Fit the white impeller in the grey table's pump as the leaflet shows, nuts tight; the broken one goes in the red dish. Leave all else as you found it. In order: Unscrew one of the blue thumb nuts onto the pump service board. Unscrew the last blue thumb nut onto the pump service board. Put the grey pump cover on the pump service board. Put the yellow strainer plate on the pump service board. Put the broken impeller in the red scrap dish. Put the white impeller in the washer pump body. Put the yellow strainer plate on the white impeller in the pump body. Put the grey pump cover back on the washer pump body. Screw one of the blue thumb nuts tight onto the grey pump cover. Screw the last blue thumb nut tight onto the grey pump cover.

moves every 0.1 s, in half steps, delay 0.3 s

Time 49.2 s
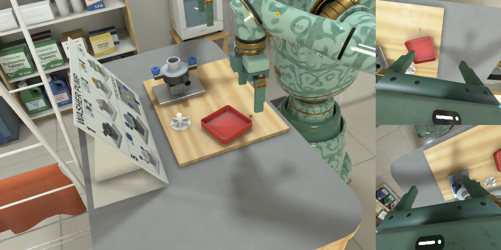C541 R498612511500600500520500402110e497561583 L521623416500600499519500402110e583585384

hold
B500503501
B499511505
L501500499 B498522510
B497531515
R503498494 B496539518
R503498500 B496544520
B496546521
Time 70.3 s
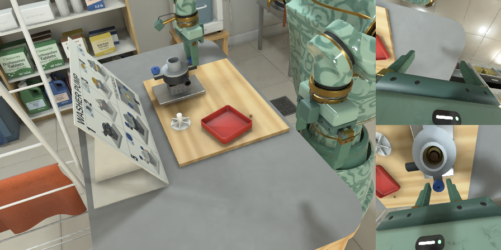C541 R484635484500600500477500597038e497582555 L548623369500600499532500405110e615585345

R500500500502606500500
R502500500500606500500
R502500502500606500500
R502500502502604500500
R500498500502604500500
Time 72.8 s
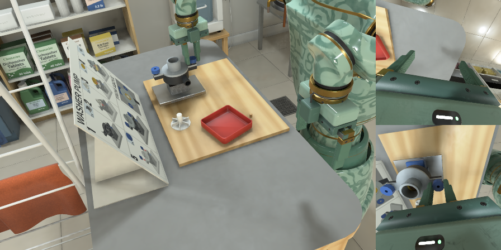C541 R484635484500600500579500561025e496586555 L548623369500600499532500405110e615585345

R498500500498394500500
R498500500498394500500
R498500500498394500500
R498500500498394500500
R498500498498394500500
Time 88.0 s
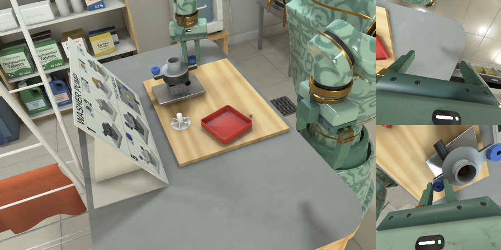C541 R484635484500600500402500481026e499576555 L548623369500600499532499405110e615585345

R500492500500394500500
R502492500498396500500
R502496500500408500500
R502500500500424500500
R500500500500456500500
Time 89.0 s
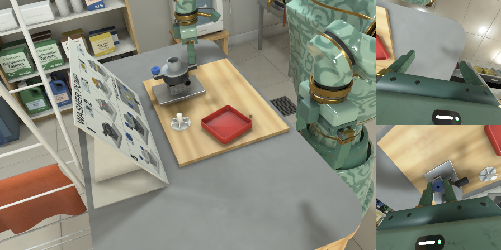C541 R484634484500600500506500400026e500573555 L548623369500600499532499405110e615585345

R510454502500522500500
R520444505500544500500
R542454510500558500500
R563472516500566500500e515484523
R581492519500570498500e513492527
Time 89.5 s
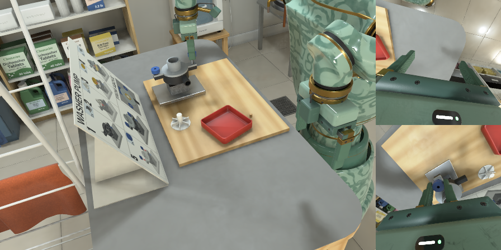C541 R485627484500600500495500400026e502569556 L548623369500600499532500405110e615585345

R587510521502576498500
R575538517502580498500
R558562514500584500500
R536584509500582500500
R518596505500580500500
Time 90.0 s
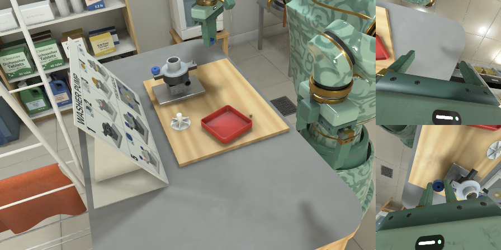C541 R504624489499600500435500424026e504568561 L548623369500600499532500405110e615585345

R506598502500574500500
R502592500498566500500
R502574500498552500500
R500554502500538502500
R500534500500520502500
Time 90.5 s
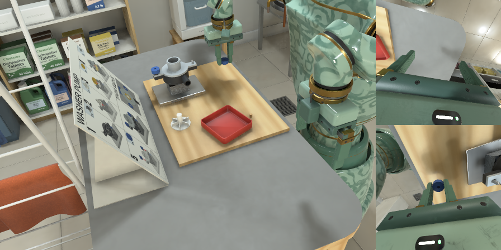C541 R510648490500600501401500486026e498583561 L548623369500600499532500405110e615585345

R500522500500506500512
hold
R500502500
hold
hold
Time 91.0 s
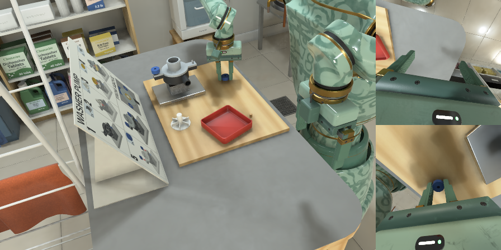C541 R510660490500600500400500510038e497589560 L548623369500600499532500405110e615585345

hold
R502486502
R502470502500504500500
R500446500500532500500
R500424500500564500500
R500408500500586500500e514456509
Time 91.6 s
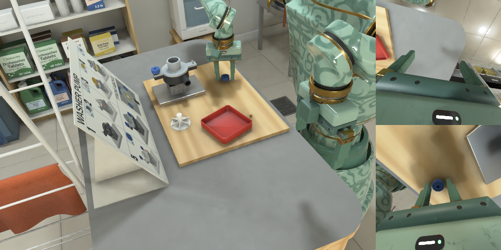C541 R510657490500600500401500510038e497587560 L548623369500600499532499405110e615585345

R500402500500600500500e514454505
R492408498502606500500
R482420495502606500500
R466436489502606500500
R451450484500606500500
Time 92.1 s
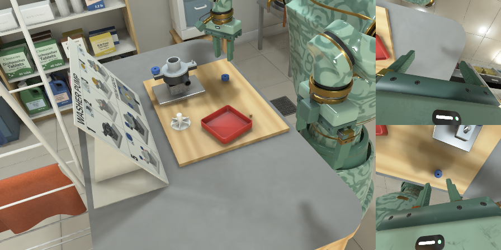C541 R509634490500600500438500578038e500577562 L548623369500600499532500405110e615585345

R435466480500606500500
R423480477500606500500
R413492475502606500500
R405498472502606500500
R403500470500606502500
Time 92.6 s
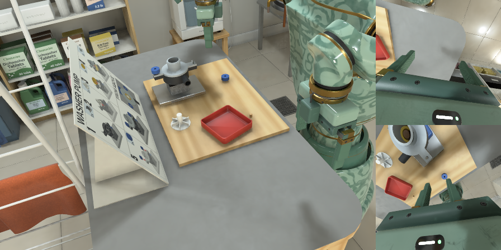C541 R494622486501600499532500595038e500574558 L548623369500600499532499405110e614585345

R403502470500606502500
R401502472502606502500
R405502472502604502500
R421508477500594502500
R439516484500582502500
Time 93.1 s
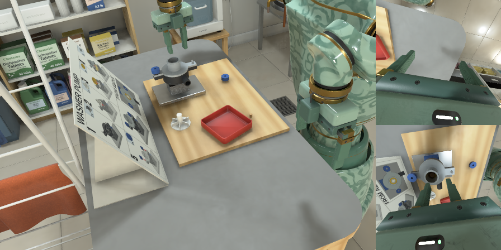C541 R468621478501600500597499525038e496576544 L548623370500600499532499405110e614585345

R462524491500562502500
R484524495500542502500
R496516498500522502500
R500506500
hold
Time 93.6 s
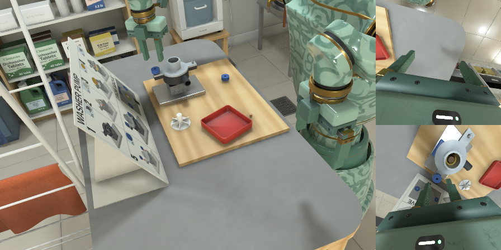C541 R455626474501600500591499459038e495581533 L548623369500600499531499405110e614585345

hold
hold
R500508502500492500500
R500518502500484500500
R500532504500478502500
R500538504500476502500
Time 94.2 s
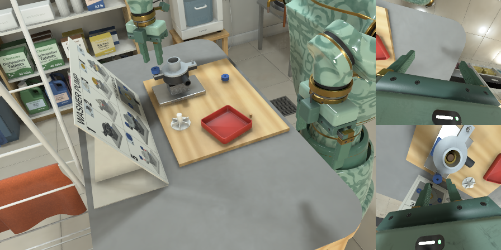C541 R454627474500600500590500456038e494582534 L548623369500600499532500405110e615585345

R500534502500484500500
R500524502500494500500
R502512502
hold
R500498500500500500500
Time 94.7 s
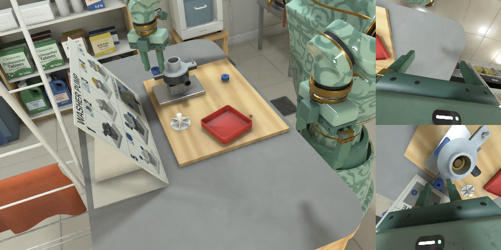C541 R454635474500600500596500472038e493586535 L548623369500600499532500405110e615585345

R500498500500500500462
hold
hold
hold
hold
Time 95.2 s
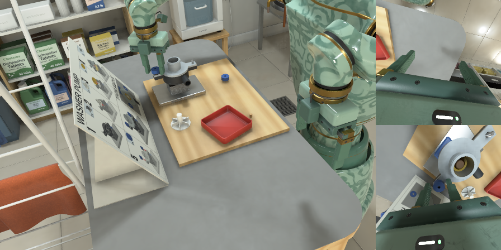C541 R454636474500600500596500472027e493586535 L548623369500600499532500405110e615585345

hold
R500498502500468500500
R500498502500434500500
R500498502500410500500
R500498502498396500500
R498498502498388500500
R498498502498388500500
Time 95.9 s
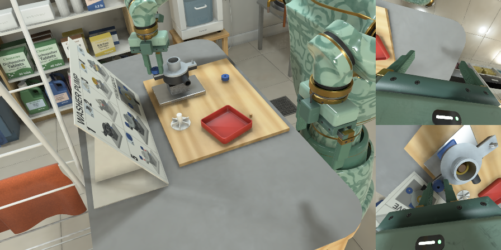C541 R454636474500600500600500503026e494585535 L548623369500600499532500405110e615585345

R498498502500388502500
R498498500500388502500
R498498500498388502500
R498498500498388502500
R498498500498388502500
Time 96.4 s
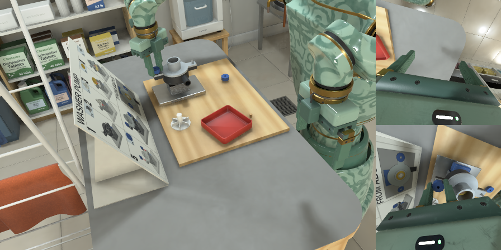C541 R455636474501600500549499587026e494582535 L548623369500600499532500405110e614585345

R498498500498388502500
R498498500498388500500
R498498500496388500500
R498498500496388500500
R498498500496388500500
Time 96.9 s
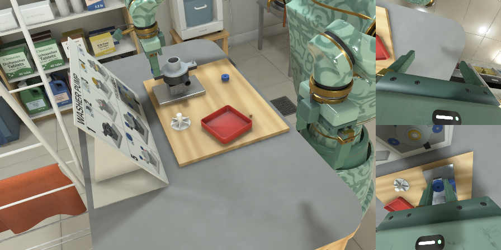C541 R455636474500600501450499587026e495580534 L548623369500600499531500405110e614585345

R500498500498388500500
R500498500498388500500
R500498500498388500500
R500498500498388500500
R500498500498388500500
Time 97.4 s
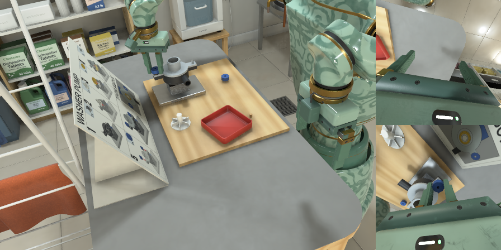C541 R454636474500600501400500501026e495579534 L548623369500600499532500405110e614585345

R500498500498388500500
R500498500498388500500
R500498500498390500500
R500498500498404500500
R500498500500422500500
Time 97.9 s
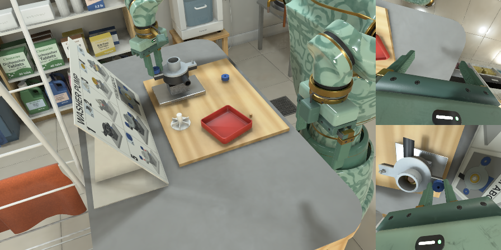C541 R454636474500600500449500414026e496577534 L548623369500600499532500405110e614585345

R500498500500454500500
hold
R500498500500498500500
hold
R500498500498500500512
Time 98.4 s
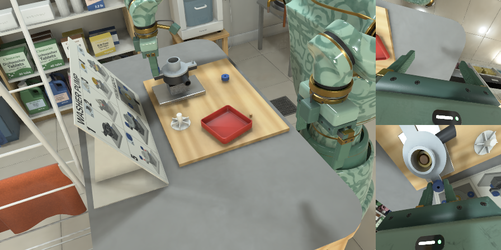C541 R454636474500600500514500401026e496577534 L548623369500600499532500405110e615585345

hold
hold
hold
R502498500500506500500
R502498500500528500500
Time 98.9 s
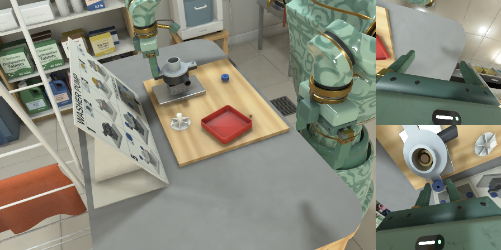C541 R454636474500600500515500401038e496577534 L548623369500600499532499405110e615585345

R502500502500556500500
R502500502502582500500
R500498500502598500500
R500498500500606500500
R500500500500606500500
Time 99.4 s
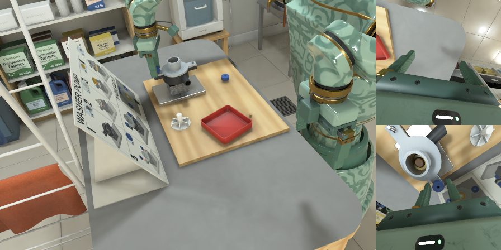C541 R454636475500600500477500403038e496577534 L548623369500600499532499405110e614585345

R502500502500606500500
R502498500500606500500
R500498500502608500500
R500500500502608500500
R502500500500606500500
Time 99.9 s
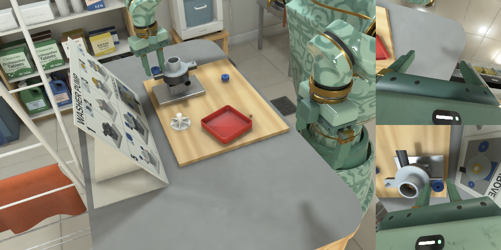C541 R454636474500600500406500465038e495578534 L548623369500600499532500405110e614585345

R502498502500606500500
R500498502500606500500
R500500500502606500500
R502500500502606500500
R502498500500606500500
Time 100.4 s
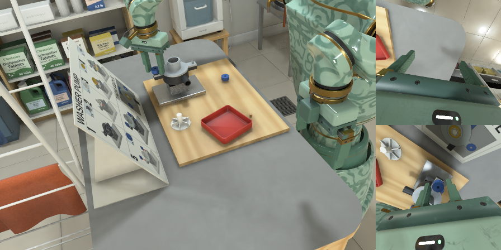C541 R454636474500600500420500560038e495579535 L548623369500600499532499405110e615585345

R502498502500608500500
R502500500502608500500
R500500500502606500500
R500498500500606500500
R502498502500606500500
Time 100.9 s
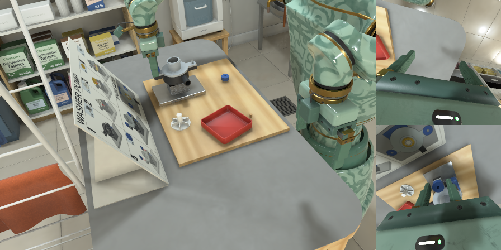C541 R454636474500600500507500600038e495581535 L548623370500600499532499405110e615585345

R502500500500606500500
R502500500502606500500
R500498500502608500500
R500498500500608500500
R502500502500606500500
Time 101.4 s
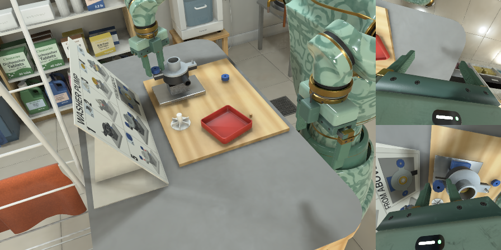C541 R454636474500600500587500549038e494583535 L548623369500600499532500405110e615585345

R502500502500606498500
R500498500500604498500
R500498500500590500500
R502500500500572500500
R502500502500542500500
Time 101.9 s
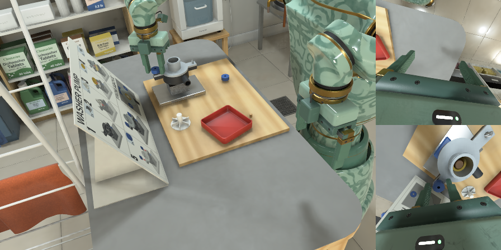C541 R454636474500600500588500453038e494586535 L548623369500600499532500405110e615585345

hold
hold
R502498500500500500462
hold
hold
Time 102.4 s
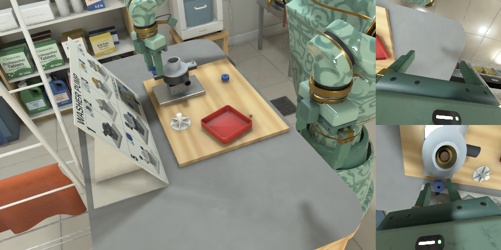C541 R454636474500600500568500426038e493587536 L548623369500600499532500405110e615585345

hold
R500498500500494500500
R500498500500470500500
R500498500500442500500
R500498500500418500500
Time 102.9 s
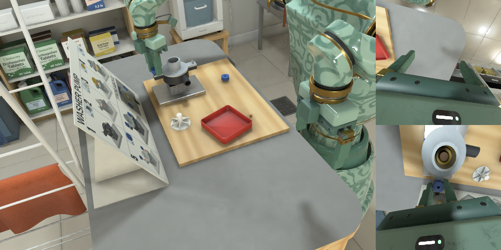C541 R454636474500600500568500427027e493587536 L548623369500600499532500405110e615585345

R500498502500400500500
R500498500498394502500
R500498500498392500500
R500498500498392500500
R500498500498392500500
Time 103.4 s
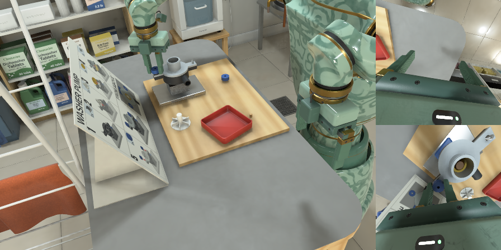C541 R454636474500600500600500495027e494584535 L548623369500600499532500405110e615585345

R500498500498392500500
R500498500498392502500
R500498500498392502500
R500498500498392502500
R500498500498392502500
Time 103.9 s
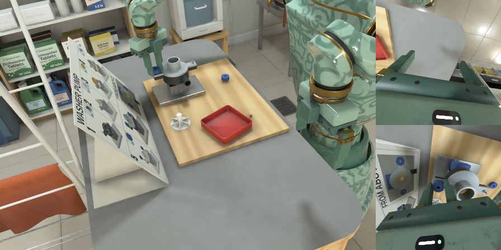C541 R454636474500600500557500582027e494582535 L548623369500600499532500405110e615585345

R500498500498392500500
R500498500498392500500
R500498500496392500500
R500498500496394500500
R500498500498394500500
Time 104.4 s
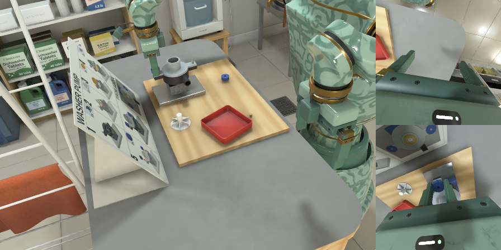C541 R454636474500600501461499592027e495580534 L548623369500600499532499405110e614585345

R500498500498392500500
R500498500498392500500
R500498500498392498500
R500498500498392498500
R500496500498392498500
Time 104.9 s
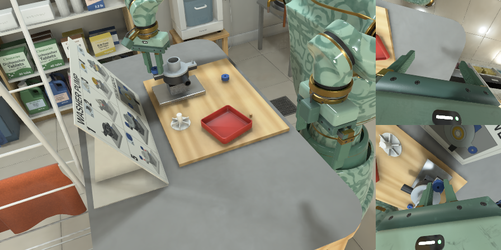C541 R454636474499600501402499517027e495578534 L548623369500600499532500405110e614585345

R500496500498392498500
R500496500498392498500
R500496500498392500500
R500496500498392500500
R500496500498396500500
